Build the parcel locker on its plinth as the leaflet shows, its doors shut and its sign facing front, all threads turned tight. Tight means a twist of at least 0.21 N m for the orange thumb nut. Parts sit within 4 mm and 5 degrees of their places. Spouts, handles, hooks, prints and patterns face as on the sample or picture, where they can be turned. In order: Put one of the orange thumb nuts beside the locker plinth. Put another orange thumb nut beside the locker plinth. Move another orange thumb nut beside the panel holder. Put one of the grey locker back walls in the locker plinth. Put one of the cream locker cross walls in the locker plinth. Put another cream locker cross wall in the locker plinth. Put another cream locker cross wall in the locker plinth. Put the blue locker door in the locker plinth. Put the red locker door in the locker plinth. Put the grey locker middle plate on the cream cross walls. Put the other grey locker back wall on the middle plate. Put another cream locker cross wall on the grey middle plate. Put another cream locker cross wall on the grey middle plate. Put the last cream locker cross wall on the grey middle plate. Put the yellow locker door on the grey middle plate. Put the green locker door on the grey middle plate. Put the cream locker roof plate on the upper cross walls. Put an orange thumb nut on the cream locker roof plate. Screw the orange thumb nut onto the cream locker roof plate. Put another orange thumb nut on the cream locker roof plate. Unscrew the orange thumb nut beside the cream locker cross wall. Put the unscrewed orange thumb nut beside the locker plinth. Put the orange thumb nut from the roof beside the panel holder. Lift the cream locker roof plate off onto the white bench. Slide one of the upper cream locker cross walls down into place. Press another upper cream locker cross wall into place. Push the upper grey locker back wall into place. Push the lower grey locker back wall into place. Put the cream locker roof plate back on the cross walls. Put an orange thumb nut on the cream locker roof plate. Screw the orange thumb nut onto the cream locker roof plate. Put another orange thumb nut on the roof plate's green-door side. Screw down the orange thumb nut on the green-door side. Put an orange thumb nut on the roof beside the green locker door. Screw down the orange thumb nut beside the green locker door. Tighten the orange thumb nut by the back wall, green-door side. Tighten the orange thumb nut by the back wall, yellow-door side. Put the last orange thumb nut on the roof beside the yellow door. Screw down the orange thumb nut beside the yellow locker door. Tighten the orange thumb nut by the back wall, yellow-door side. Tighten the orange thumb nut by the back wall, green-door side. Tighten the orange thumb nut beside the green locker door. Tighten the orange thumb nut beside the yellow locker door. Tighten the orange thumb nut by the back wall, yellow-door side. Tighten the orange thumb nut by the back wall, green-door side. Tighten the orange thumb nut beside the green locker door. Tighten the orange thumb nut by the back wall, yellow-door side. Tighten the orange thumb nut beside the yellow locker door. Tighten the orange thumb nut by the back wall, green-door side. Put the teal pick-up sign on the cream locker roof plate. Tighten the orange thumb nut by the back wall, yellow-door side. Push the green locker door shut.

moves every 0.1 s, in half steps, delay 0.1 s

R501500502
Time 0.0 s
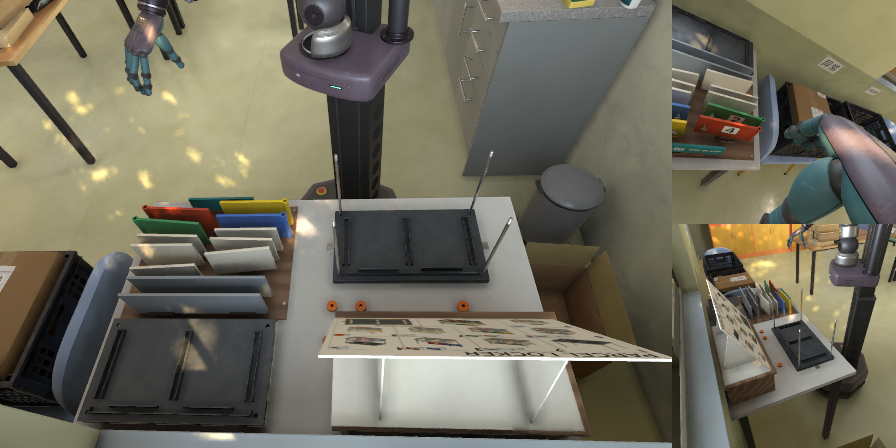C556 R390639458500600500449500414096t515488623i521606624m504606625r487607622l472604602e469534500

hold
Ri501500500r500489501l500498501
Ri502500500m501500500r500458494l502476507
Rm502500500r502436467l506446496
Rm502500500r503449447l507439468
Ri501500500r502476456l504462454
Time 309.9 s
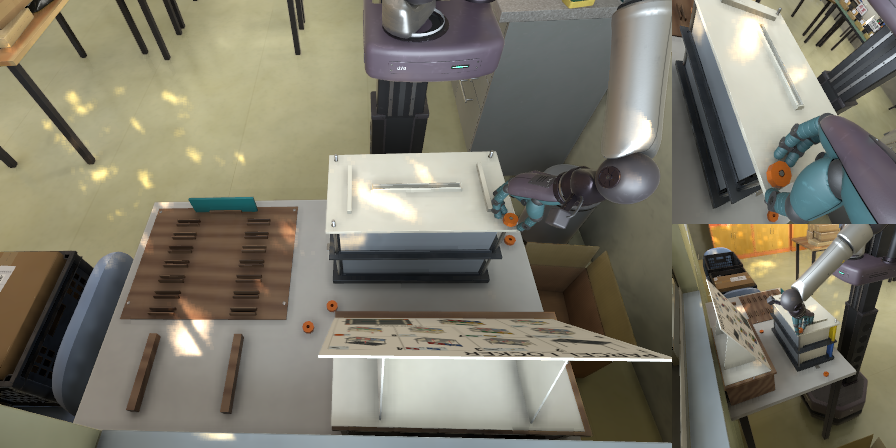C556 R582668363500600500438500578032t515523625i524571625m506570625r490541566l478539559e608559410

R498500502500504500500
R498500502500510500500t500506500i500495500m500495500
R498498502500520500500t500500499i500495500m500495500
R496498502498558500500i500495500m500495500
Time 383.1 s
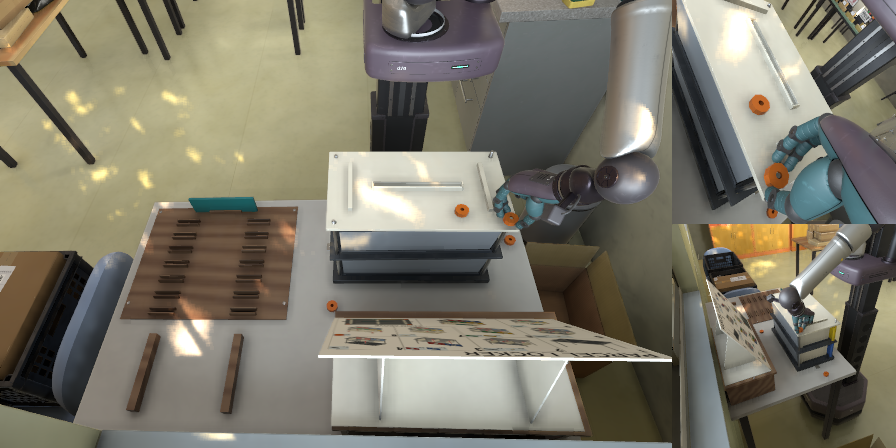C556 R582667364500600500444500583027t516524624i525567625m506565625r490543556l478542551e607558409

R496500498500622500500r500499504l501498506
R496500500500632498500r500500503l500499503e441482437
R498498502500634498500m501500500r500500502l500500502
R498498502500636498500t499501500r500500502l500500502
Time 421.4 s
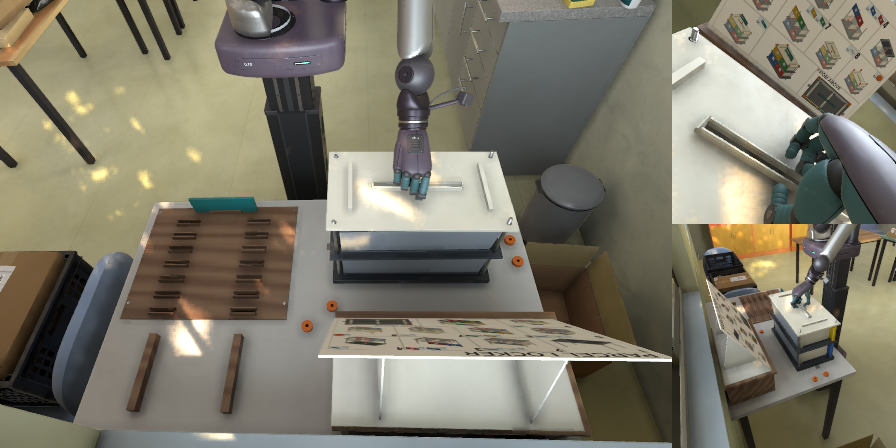C556 R537672388500600500497500400018t517524606i517570607m506544574r490540566l479539559e535550470

R498502500502500498500
hold
hold
hold
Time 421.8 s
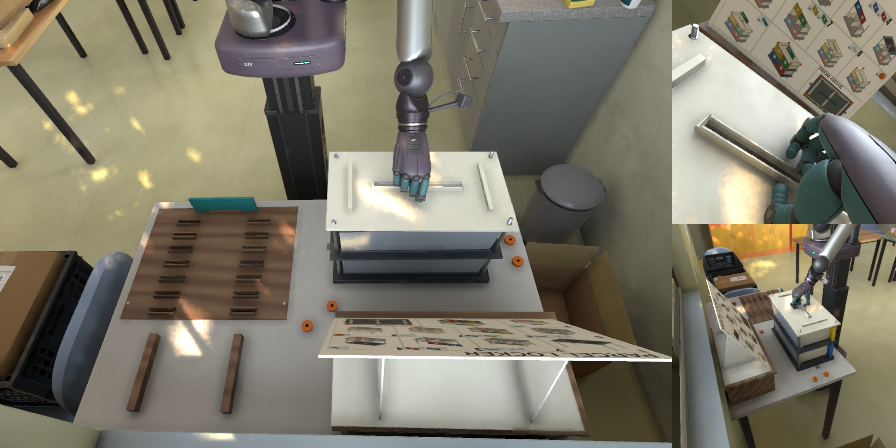C556 R537672388501600501497501400018t517524606i517570607m506544574r490540566l479539559e535550468

Rt500505500i500496500
hold
Ri500496500
Ri500496500
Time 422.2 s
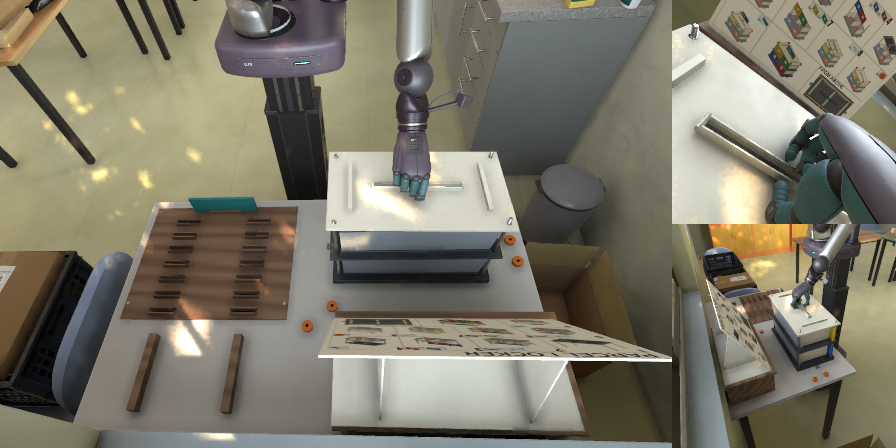C556 R537672388501600501497501400012t517528606i517566607m506544574r490540566l479539559e535550468

Ri500496500
Rt500497500i500496500
Ri500496500
Ri500495500
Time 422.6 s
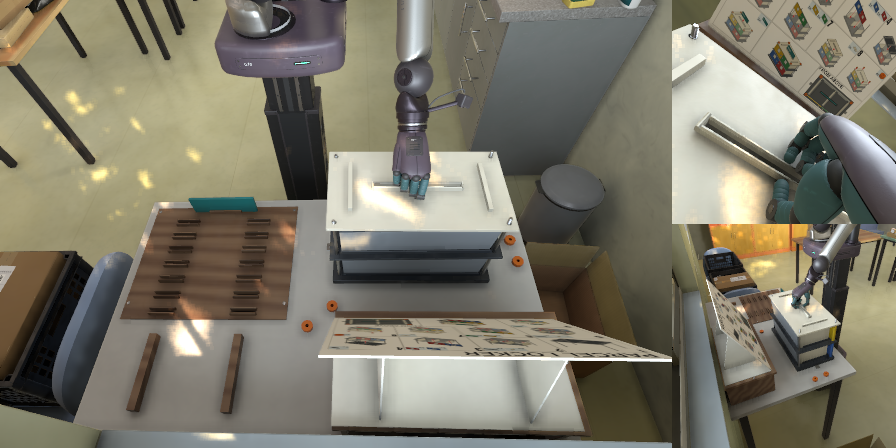C556 R537672388501600501497501400011t517527606i518562607m506544574r490540566l479539559e535550468

hold
Ri500498500
Rt501508498i501494497m500500498r500500499l500500499
Rt502516494i503486492m500500497r500500497l500500498
Rt502522490i504481487m500500497l501500497
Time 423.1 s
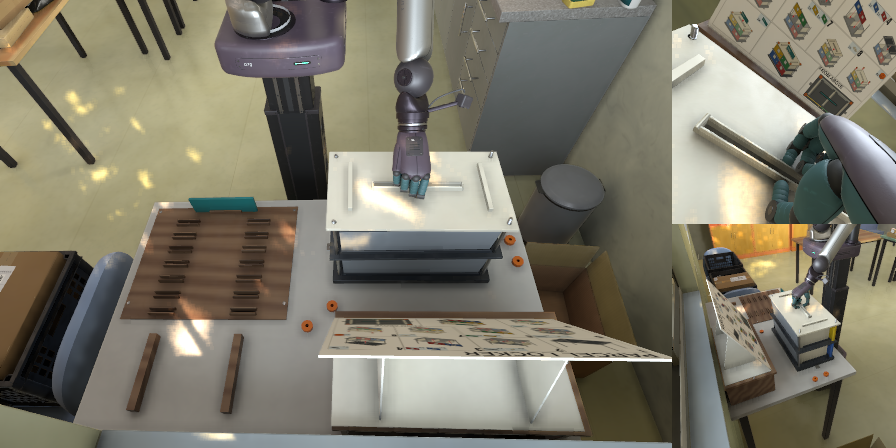C556 R537672388501600501497501400007t517529606i518559608m506544573r490540565l479539558e535550468

R498500502t502519490m500500497r500500497
Rt503521489i505479486m500500497r500500497l501501497
Rt502521489m500500497
Ri504478485m500500497r500500497l500500498
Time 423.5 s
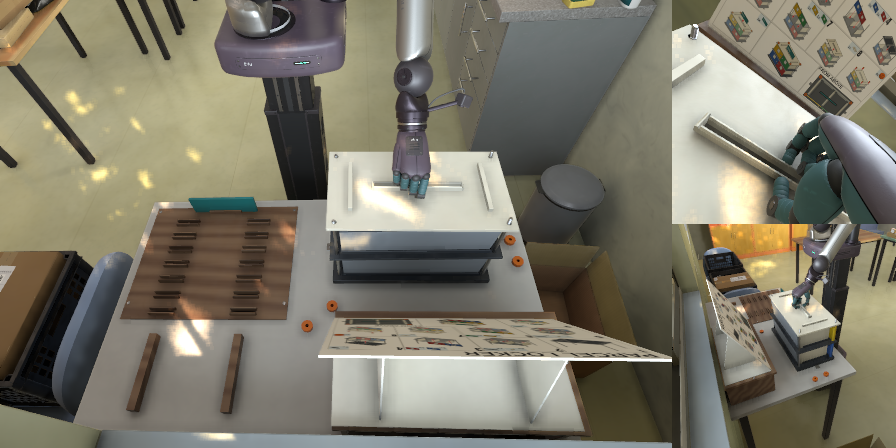C556 R537672388501600501497501400006t517531607i518560609m506544569r490540561l479540555e535549468

Rm500500497r500501497l500500498
hold
Rt502520488m500500497r500501498l500501498
hold
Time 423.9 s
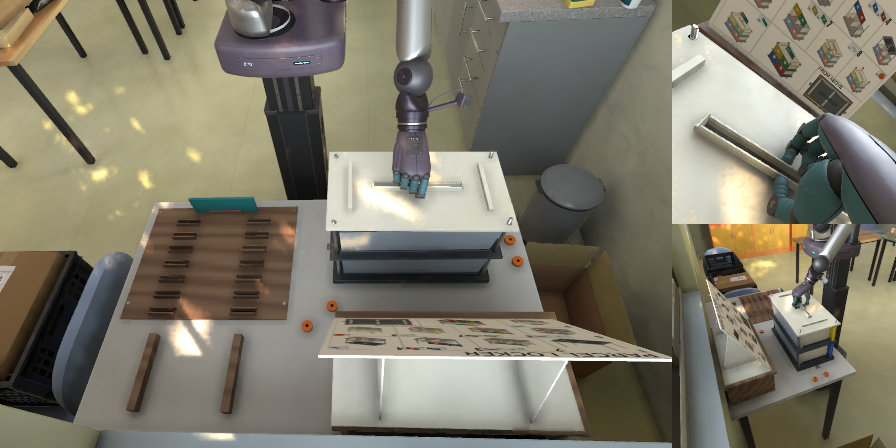C556 R537672388501600501497501400006t518531607i519560609m506544566r490541558l479540553e535549469

Rm500501497r500501498
R498498500
R498496500l500501499
R500494500i504477484r499501499
R500490500
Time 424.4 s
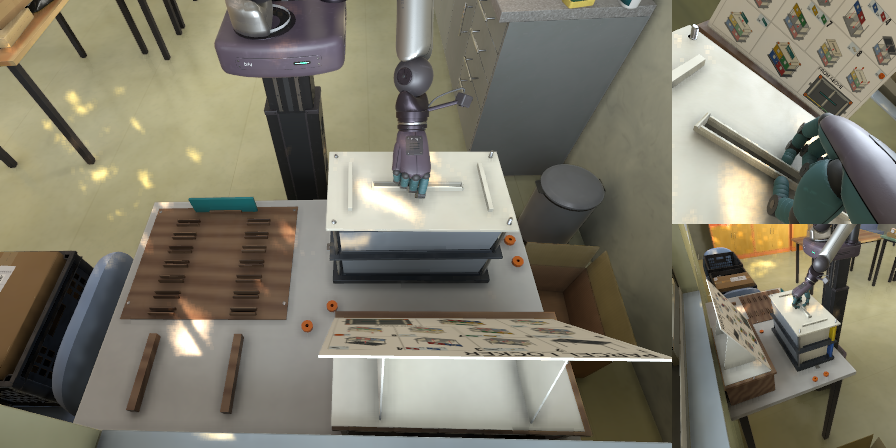C556 R537672388500600501497501400006t518532607i519560609m506545563r490542556l478541551e534549469

R500486500
R500482500
R500480500
R500480500
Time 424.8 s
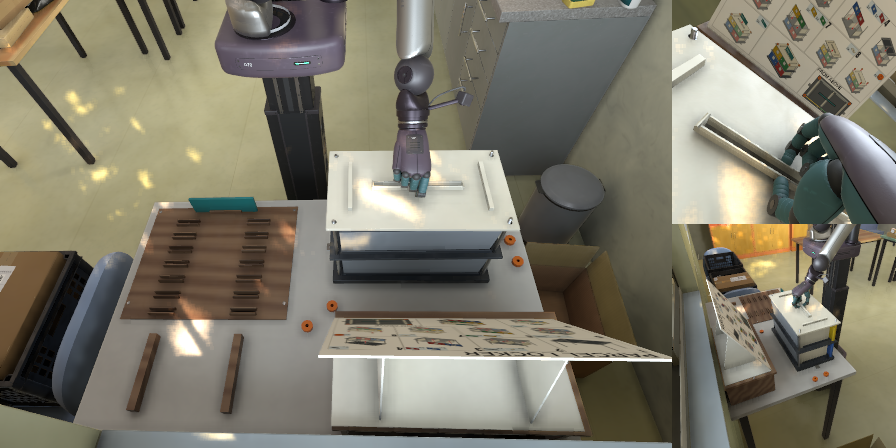C556 R537670388500600501497501400006t518531607i519560610m506545563r490542556l478541551e534548469

R500480502
R500482502
R498482502
R498482500
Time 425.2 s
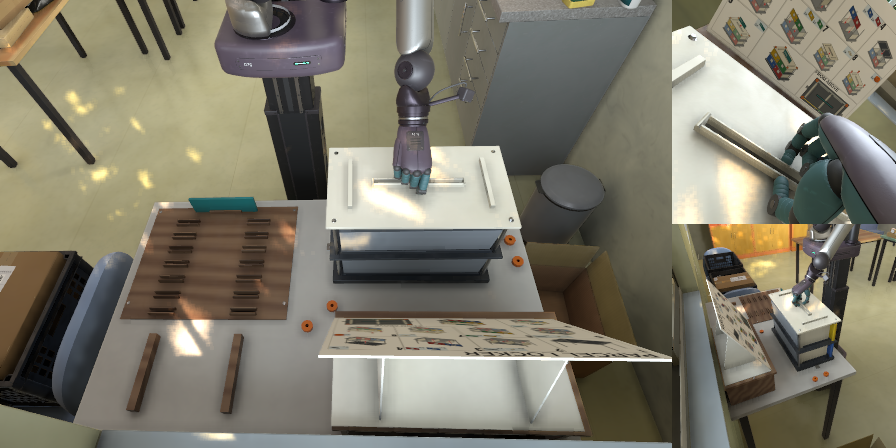C556 R537668388501600501497501400006t518532607i519560610m506545563r490542556l478541551e533546470

R498482500
R498482500
R498482502
R498482502
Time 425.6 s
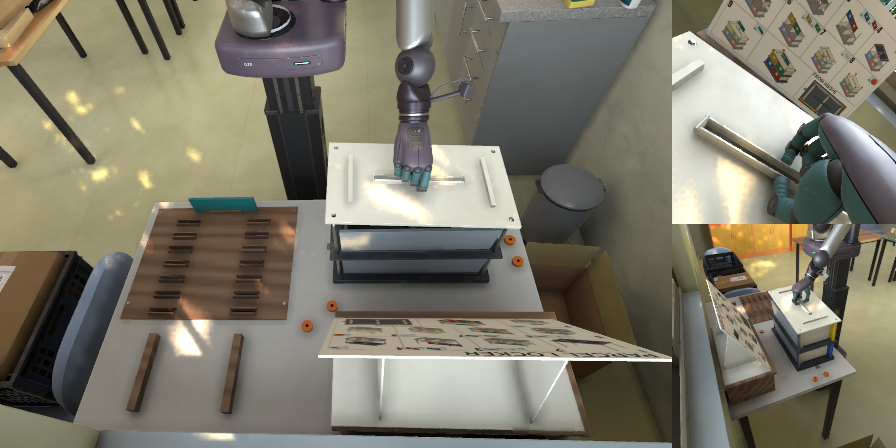C556 R537665388500600501497501400006t518532607i519560610m506545563r490542556l478541551e532544470

R498482502
R498482500
hold
hold
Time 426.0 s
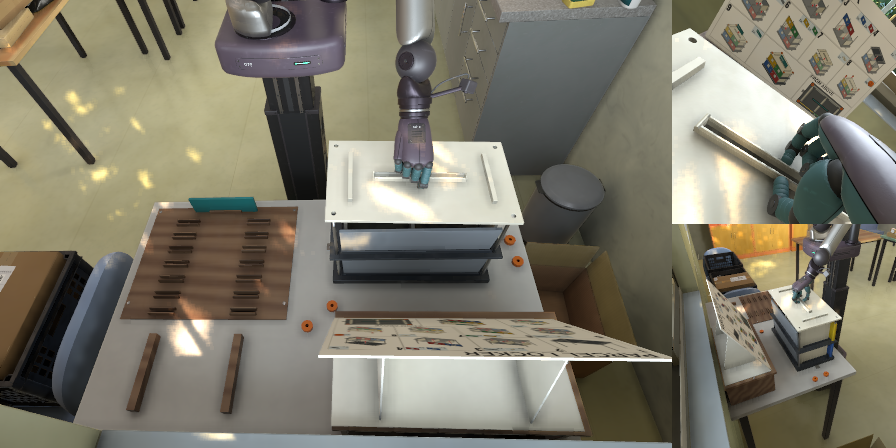C556 R537663388500600501497501400006t518532607i519560610m506545563r490542556l478541551e531543471

Ri505477482r500501500
hold
hold
hold
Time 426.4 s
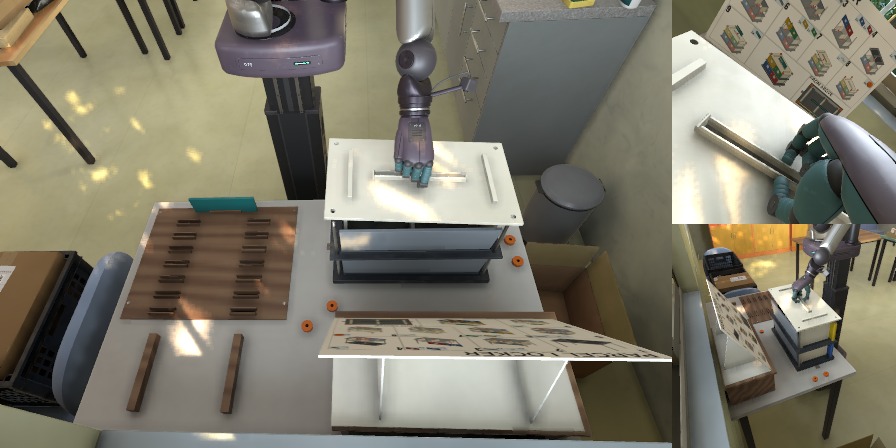C556 R537663388500600501497501400006t518532608i518560610m506545563r490543556l478542551e531542471

hold
R498496504
hold
hold
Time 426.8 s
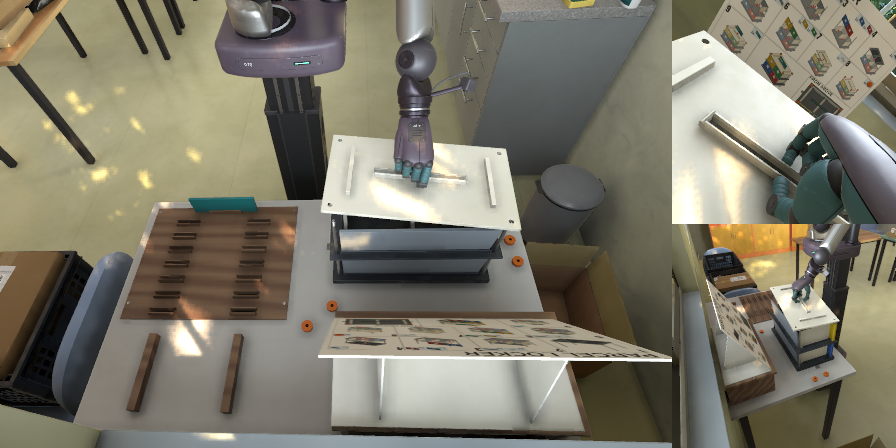C556 R537663388500600501497501400006t519531608i518559610m506545563r490543556l478542551e531542471

R496496502
hold
hold
hold
R498486502
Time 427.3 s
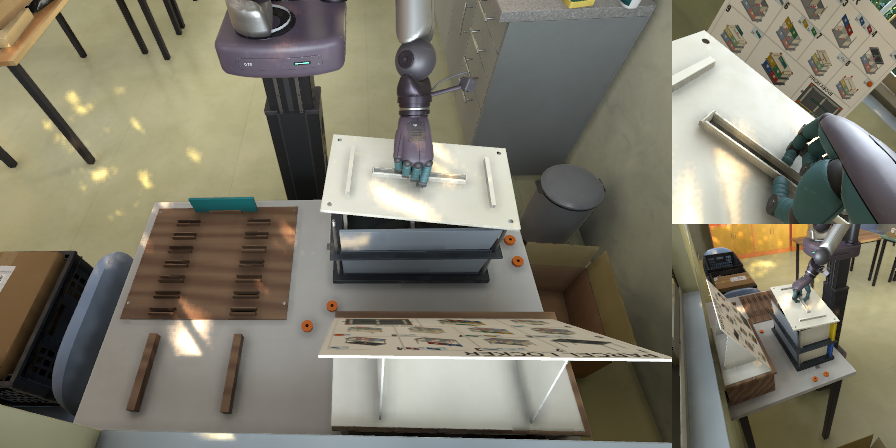C556 R537663388500600501497501400006t519531608i518559610m506545563r490543556l478542551e531542471

R498476502
R498464500500498498500
R494458500500494496500
R480452496500492494500
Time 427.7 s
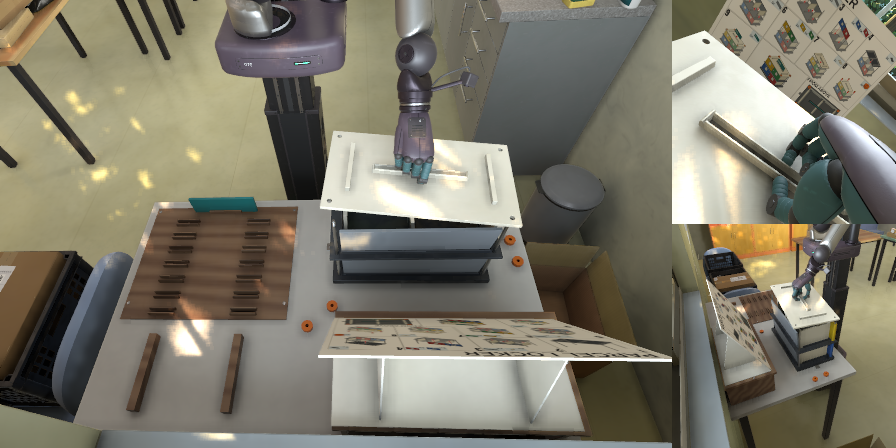C556 R537658388501600501498501400006t519531608i518559610m506545563r490543556l478542551e528538472

R462452489500490492500
R438462481
R418474473
R402486469500498498500
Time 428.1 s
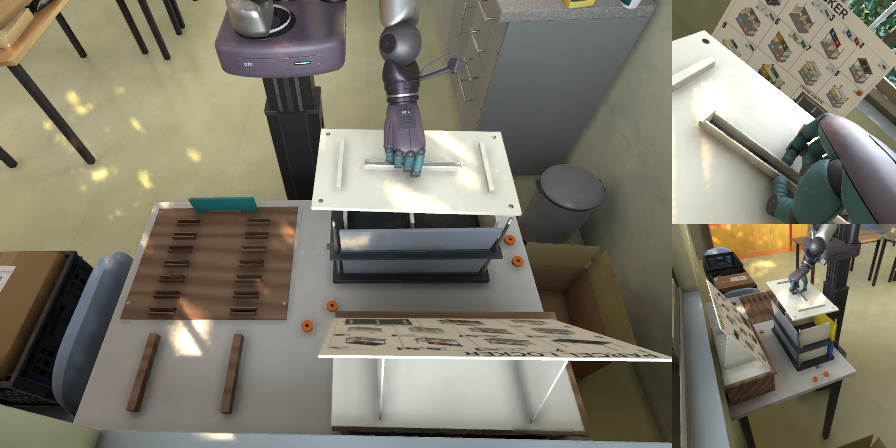C556 R529652386505600501502501400006t518531608i518559610m506545563r490543556l478542551e520528463

R394494467
R390498467
R388498466
R388498466500498498500
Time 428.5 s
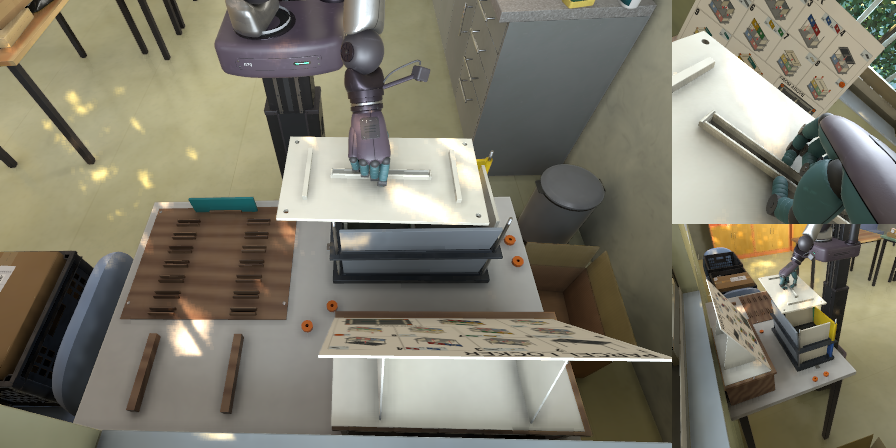C556 R513652380505600501503501400006t519531608i518559610m506545563r490543556l478542551e514524451

R388498466
R388498464e431488411
R388498464e431492419
R388498466t500520487i506477481e425496425
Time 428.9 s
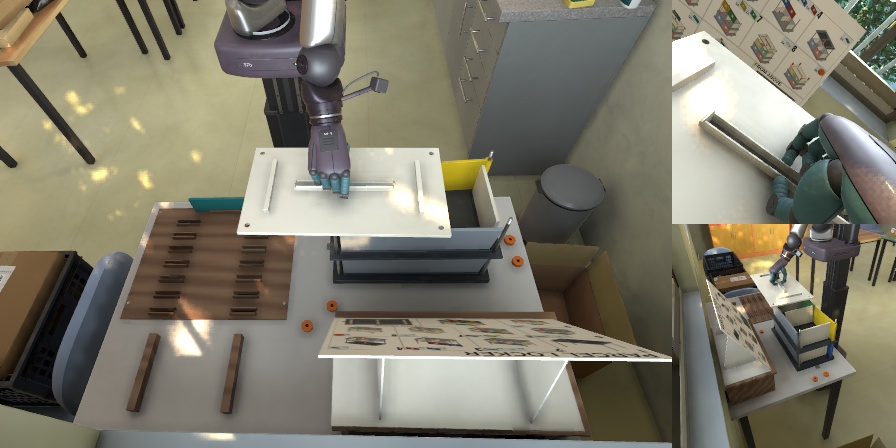C556 R492653373506600501504501400006t519531608i518559610m506545563r490543556l478542551e500520431

R388498466e417496429
R388496466e417500435
R386496466500498498500e415500439
R388498466e413504443
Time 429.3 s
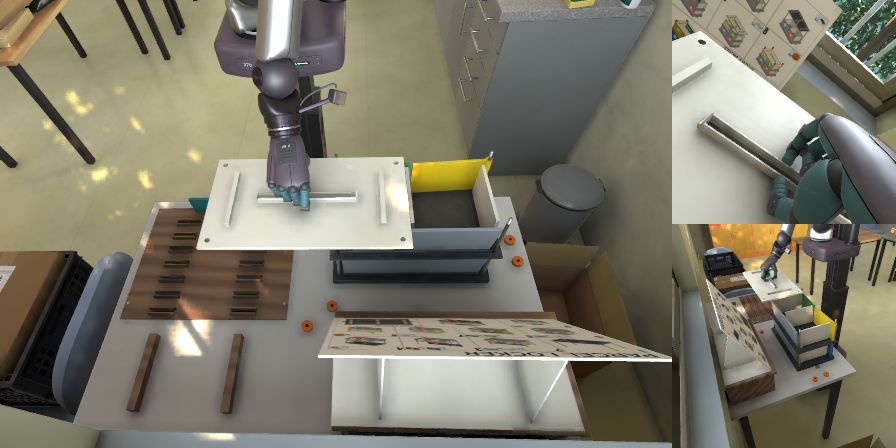C556 R474653367506600501504501400006t518531608i518560610m506545563r490543556l478542551e486519419

R386498466e411506451
R388498466e413508457
R388498466e412510463
R388500464e416514463
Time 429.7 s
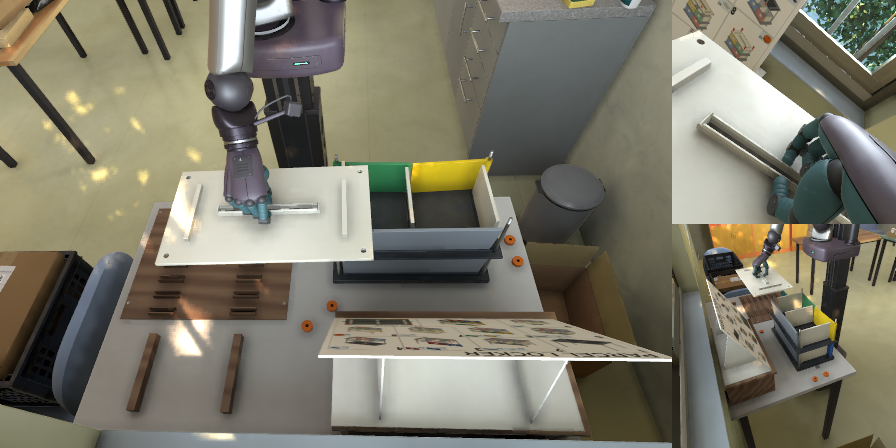C556 R456653361507600502505501400006t518531608i518560610m506545563r490543556l478542551e472521411

R391502461e418522465
R393508457500498500500e424526463
R397512451
R403520447
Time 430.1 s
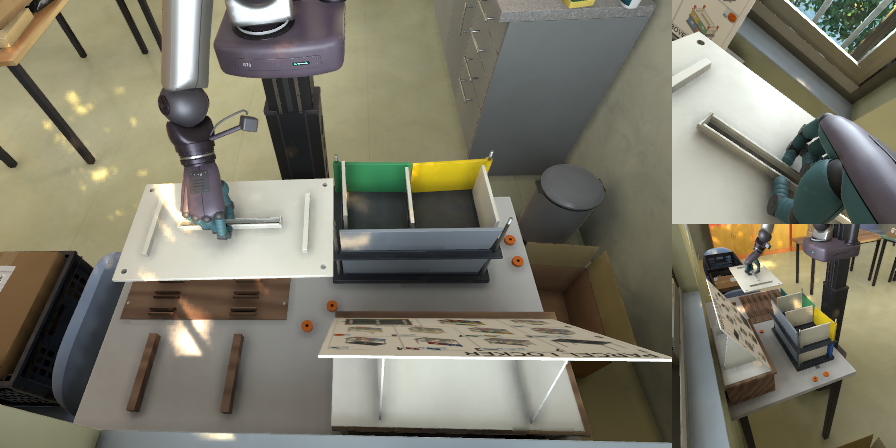C556 R440655355507600502505501400006t518531608i518560610m506545563r490543556l478542551e462523406

R409524441498500498500
R415532435
R421538429
R431544425
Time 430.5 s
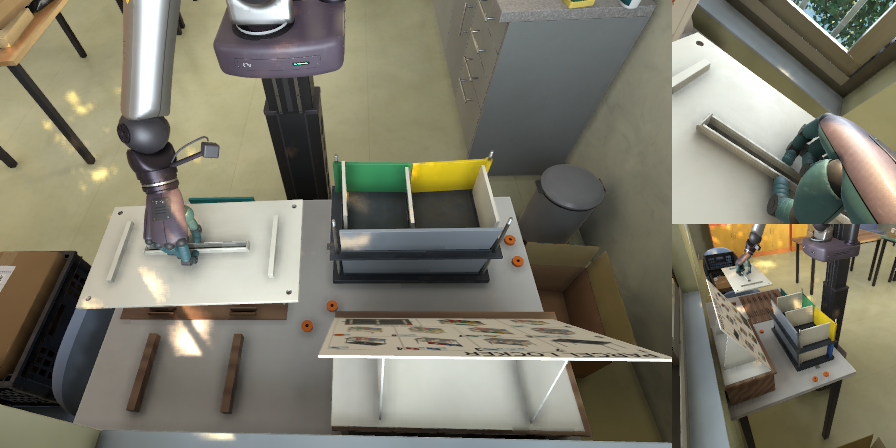C556 R423661342508600501506501400006t518531608i518560610m506545563r490543556l478542551e448533397

R439548421
R447552419
R451556417
R457560421
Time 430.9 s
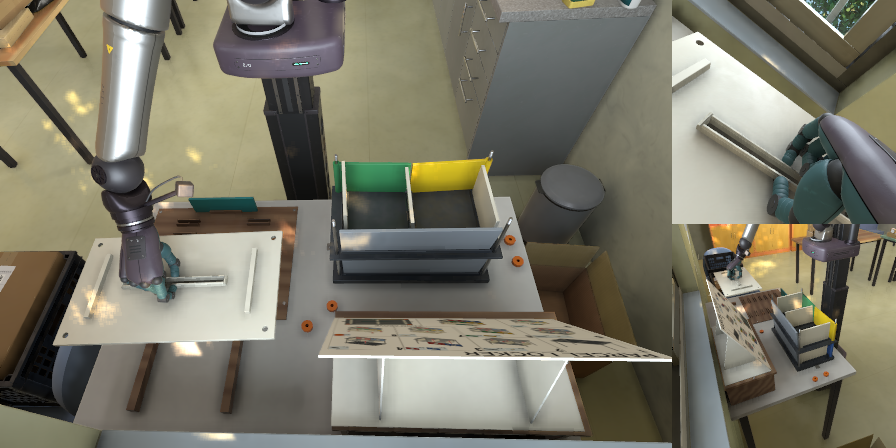C556 R413670329508600502506501400006t518531608i518560610m506545563r490543556l478542551e442547389

R459562425
R465566432
R469568440
R475572450t499520487
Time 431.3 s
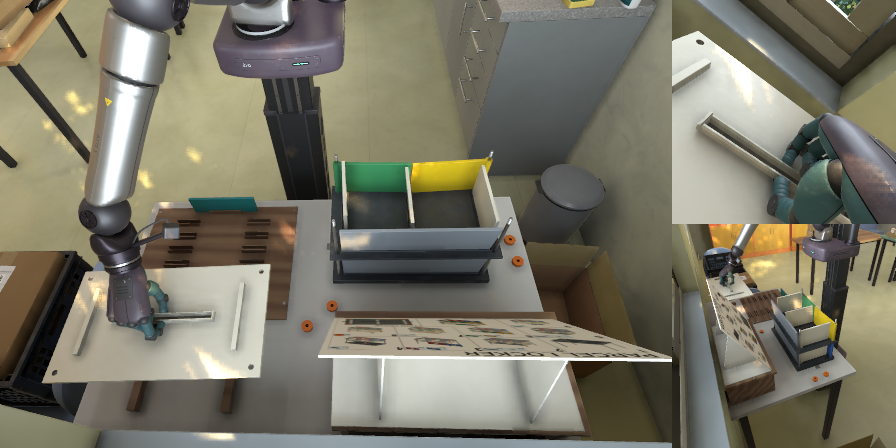C556 R407681318508600502506501400006t518531608i518560610m506545563r490543556l478542551e438559384

R479574458
R484576466
R486574474
R490574482
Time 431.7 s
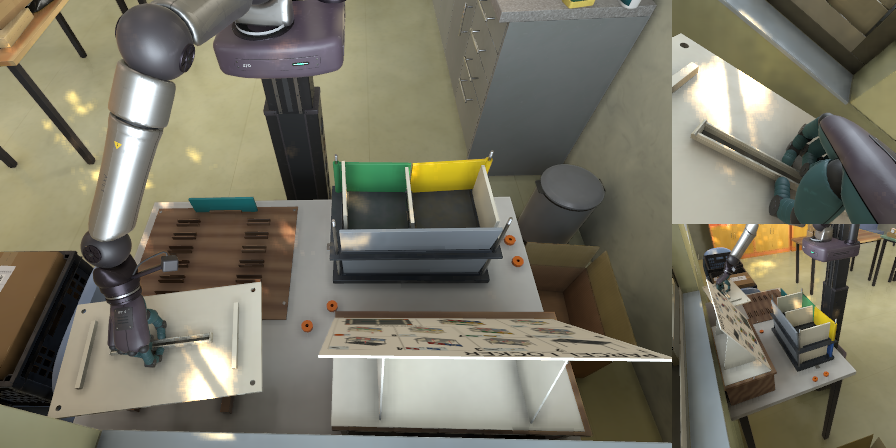C556 R403696310508600502506501400006t515532607i518560610m506545563r490543556l478542551e434579381

R494570488
R496570492
R498566496
R500566500
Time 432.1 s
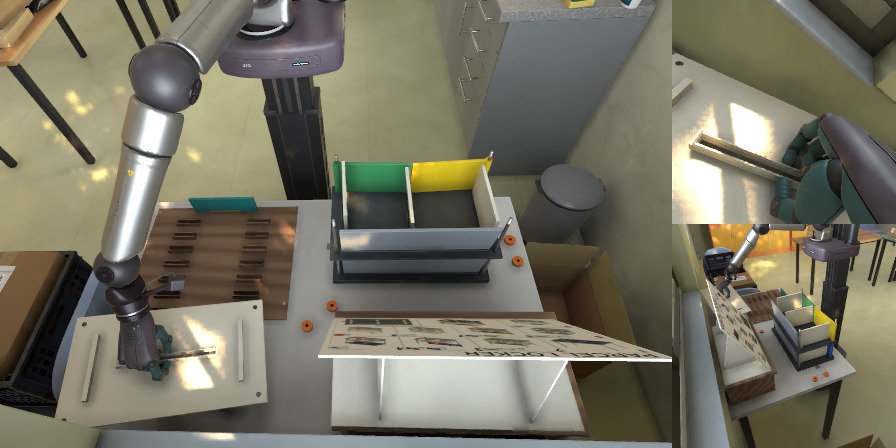C556 R402708308508600501506501400006t515532608i518560610m506545563r490543556l478542551e432592381

R500564502
R502560502
R502554502
R502536502
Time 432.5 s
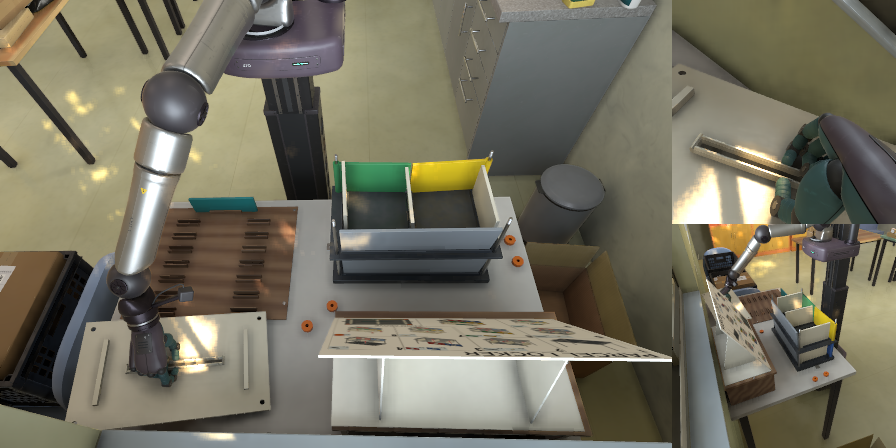C556 R402719308508600501505501400006t515532608i518560610m506545563r490543556l478542551e430604383

hold
Rt503519487
hold
hold
hold
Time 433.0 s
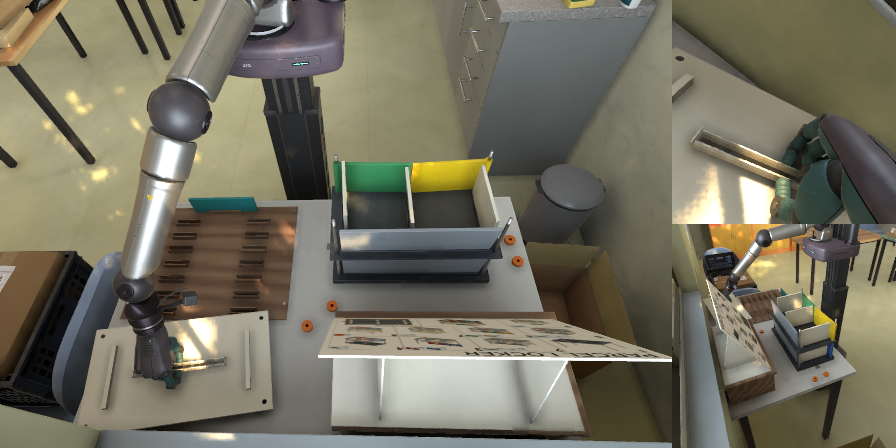C556 R402722308508600501506501400006t515532608i518560610m506545563r490543556l478542551e430607384

hold
R502494502
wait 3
R502496504500506498500
R502500504500512492500
R504502504498520488500
R504506504498522484500
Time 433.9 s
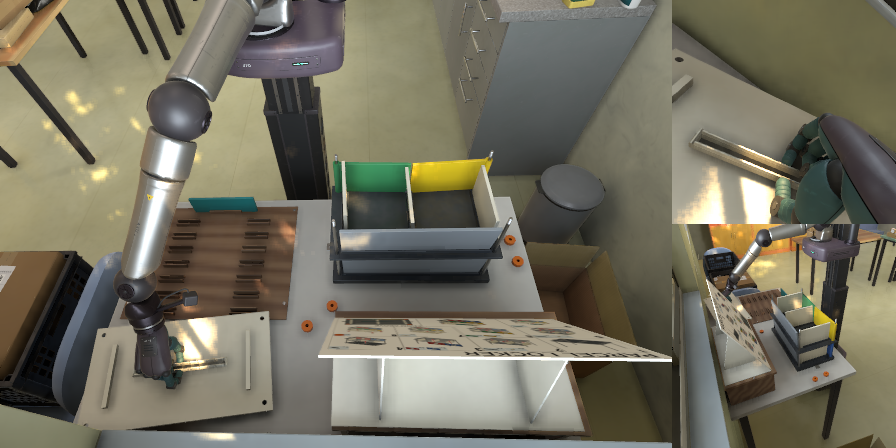C556 R402722308509600501503501400006t515532608i518560610m506545563r490543556l478542551e430607384

R504504504498522486500
R502506504498516488500
R502506502498510494500
R502510504
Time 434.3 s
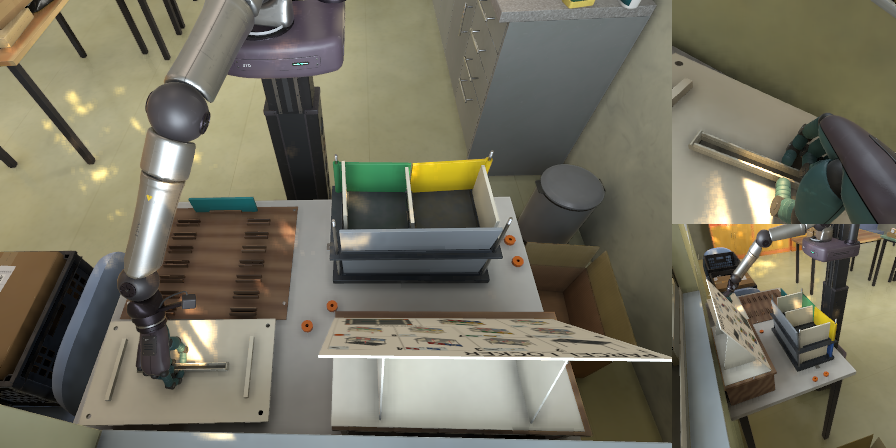C556 R403724308518598498490500400006t515532608i518560610m506545563r490543556l478542551e428609385

R500506502500502500500
hold
Rt504519488
hold
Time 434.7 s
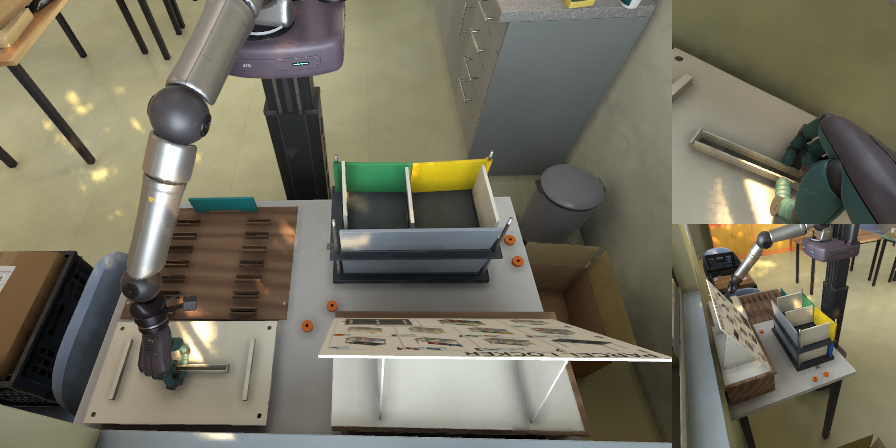C556 R403726308519598498489500401006t515532608i518560610m506545563r490543556l478542551e428610385

hold
R502500504
hold
R502502502
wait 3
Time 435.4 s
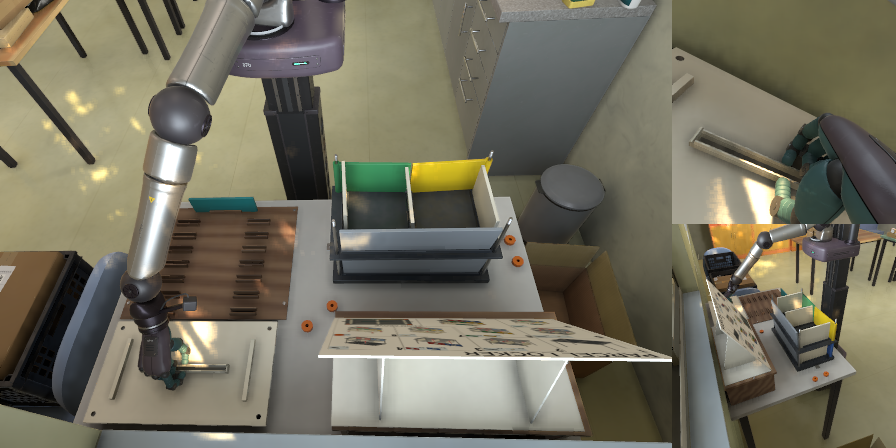C556 R403726308519598498489500401006t515532607i518560610m506545563r490543556l478542551e428611385

R500496502
hold
hold
hold
hold
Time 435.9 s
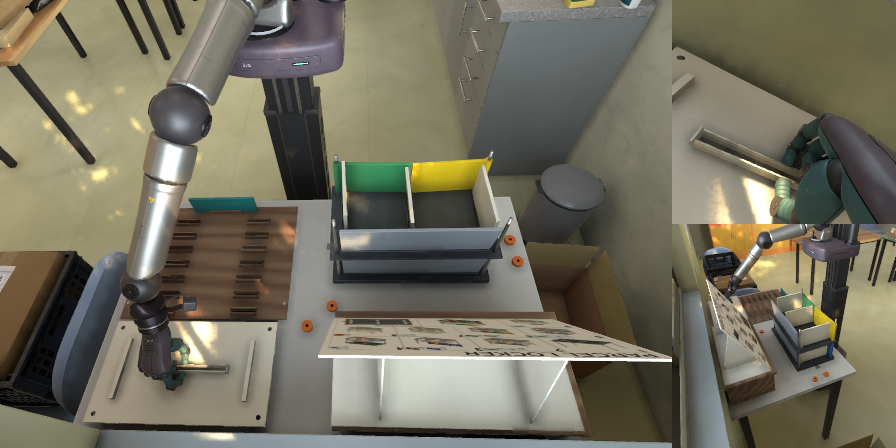C556 R403726308519598498489500401006t515531608i518560610m506545563r490543556l478542551e428611385

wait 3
Rt504519489i505478484
R500498502t502510495i502488492
Rt500499500i499500500
Rt500497500i500502500
Rt500495501i500505500
Rt500491500i499511499m500499503r500499502l500499501
Rt501494499i499509498m500499506r500497504l500499503
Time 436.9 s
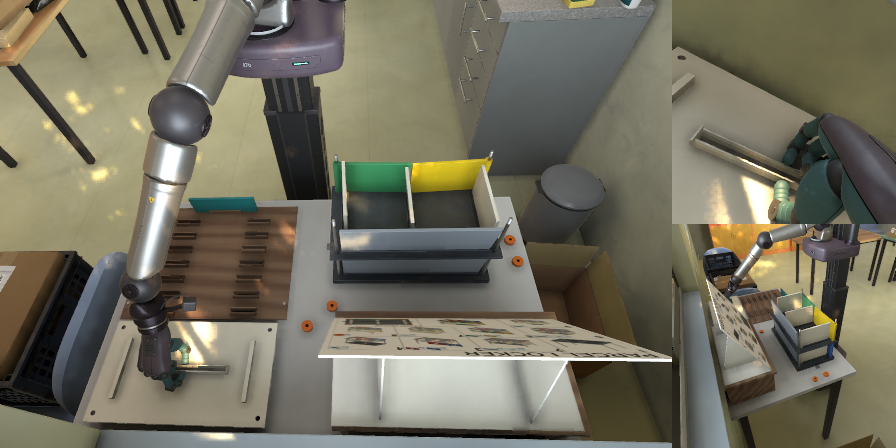C556 R403726308519598498489500401012t515528608i518563610m506545563r490543556l478541551e428611385

R502498504t501499498i499504498r500498506l501497504
Rt501502499m500500506r500499504l501499505
R502484504m500500506
R502464504t501501500i500499500r500500502l500500503
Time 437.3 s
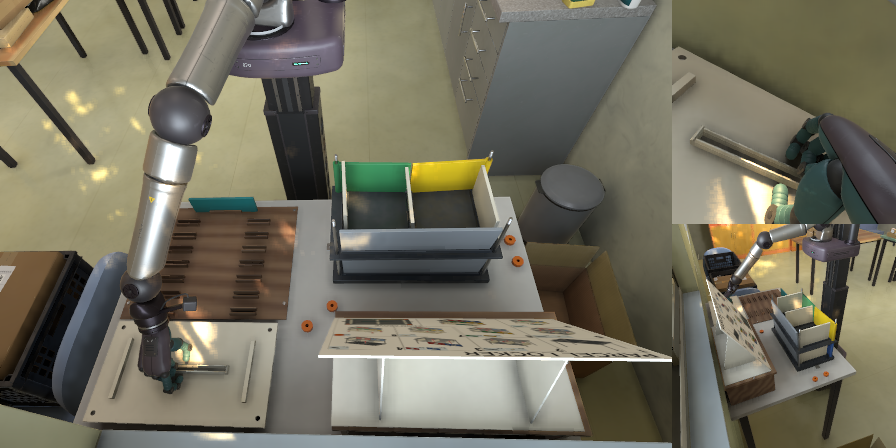C556 R403725308519598498489500401017t516525607i517569608m506544571r490541562l478539556e429610385

R504434506r500500502
R510410512m500500501r500500502l500500502
R520396522500494500500r500500502
R530390534500484504500r500500502l501500501
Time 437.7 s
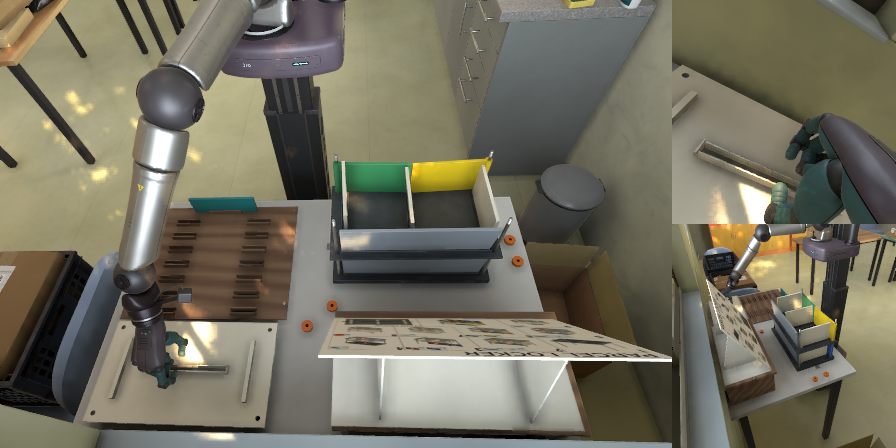C556 R405713309518598497489499401016t517525606i517569608m506544574r490540564l478539559e430594382

R539392547500476506500
R549394557498470508500r500500501
R555396563498468510500
R559396567498468510500
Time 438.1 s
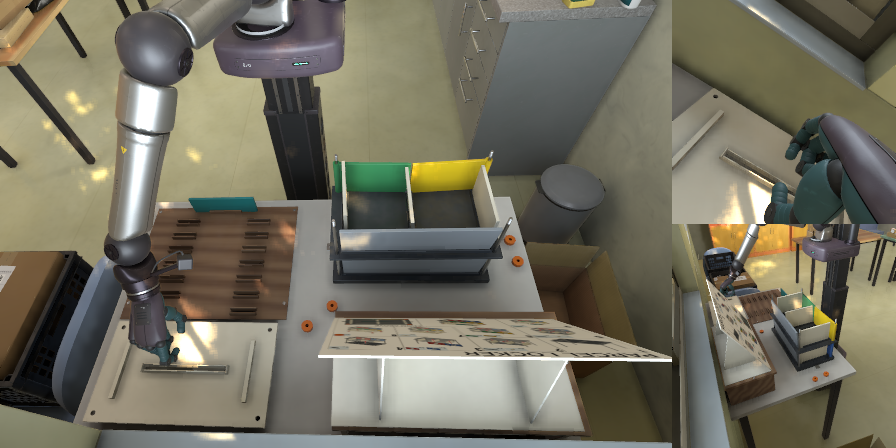C556 R412695317514599499504498400016t517525606i517569608m506544574r490540566l479539559e434572382

R563398569500468510500
R561398571500468510500
R561398571500466510500
R559398571500466510500
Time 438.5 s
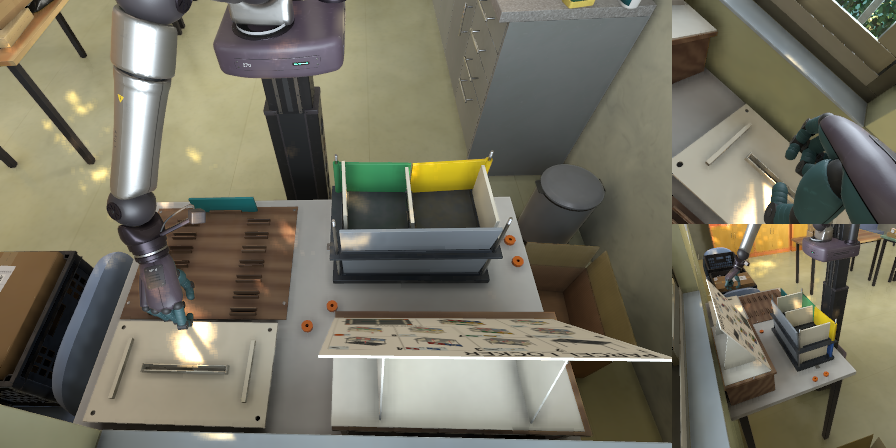C556 R422678329508600500522498403016t517525606i517569608m506544574r490540566l479539559e442552386

R559400571500466510500
R561402569500468508500
R555412563500472508500
R545424555500476506500
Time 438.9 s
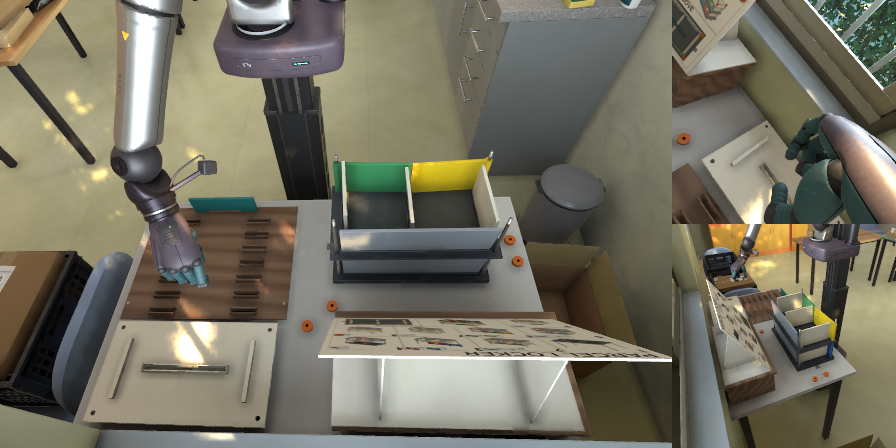C556 R432661340502600500540499408016t517525606i517569608m506544574r490540566l479539559e449535395

R529448538500482506500
R516470522
hold
hold
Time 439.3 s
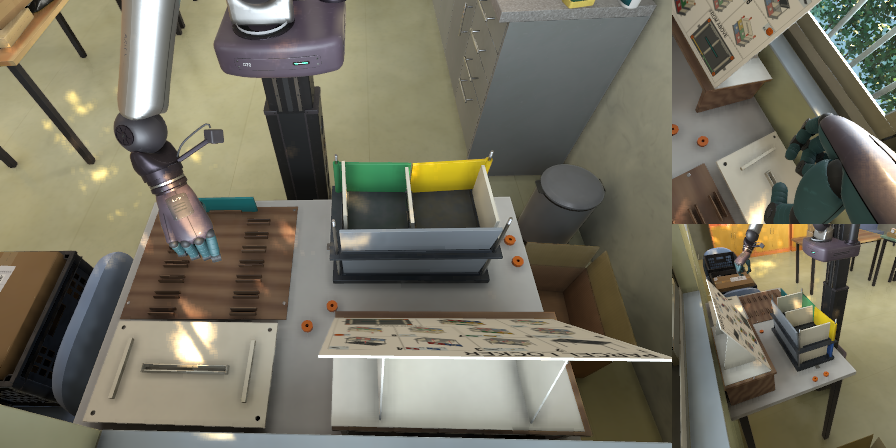C556 R436655344500600500547500412016t517525606i517569608m506544574r490540566l479539559e452528401

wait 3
Rt500499502i500501503m500500502
Rt501493510i500510512m499501514
Rt502480517i502523517m499512534
Rt499470514i503532512m499542546
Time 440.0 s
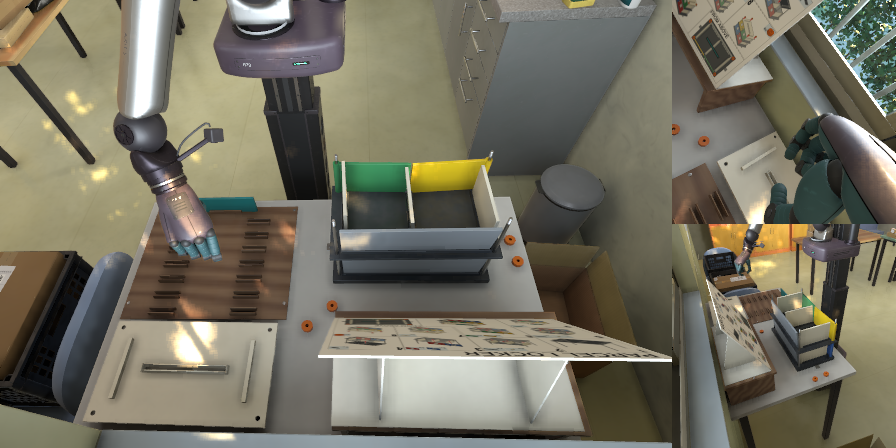C556 R436655344500600500547500412023t518521613i517575616m506543583r490540566l479539559e452528401

Rt499470506i506525504m501555535
Rt498481500i503511500m501549516
Rt498492499i504504499m501527502
Rt498497500m500511500
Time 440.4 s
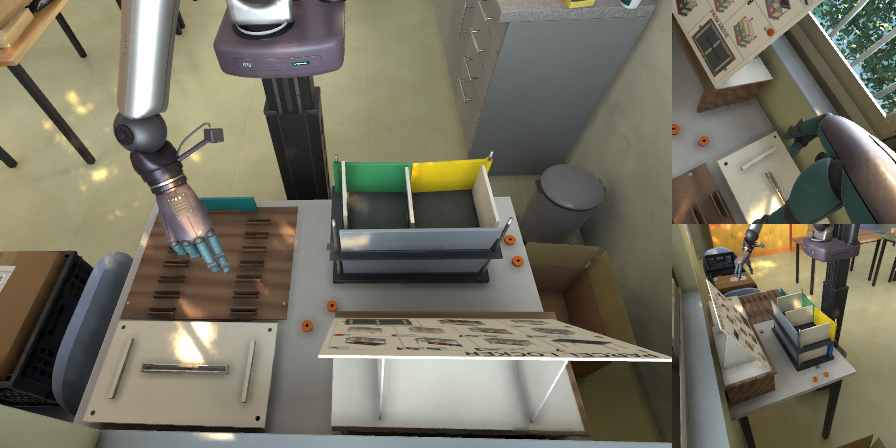C556 R436655344500600500547500412096t517489623i522605625m506599625r490540566l479539559e452528401

Rm500504500
hold
Rt500503501i500501500m500499500
R512500512500494500500t500514502i500491500m500488500
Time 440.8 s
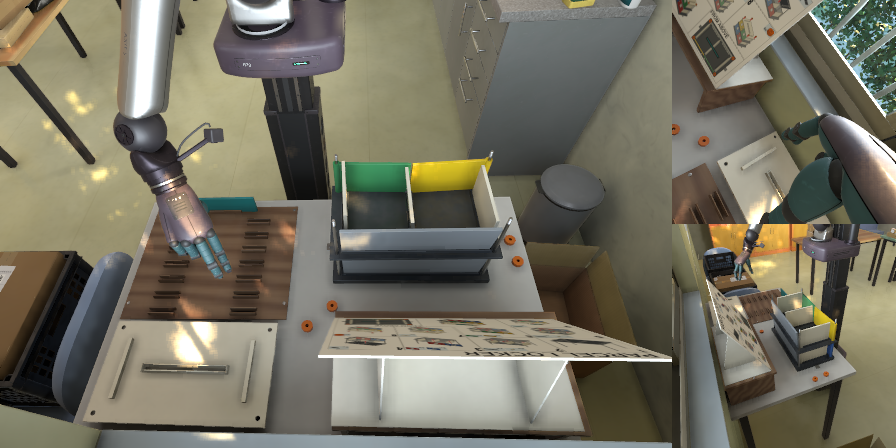C556 R436655344500600500547500412096t515487623i523602626m506606625r490540566l479539559e452528401

R532500526500484500500t500514502
R557500547500470500500t500512500i500491499m500488500
R577500561500460500500t500509499i500491499m500488500
R589502571500454498500t500509500i500489500m500488500
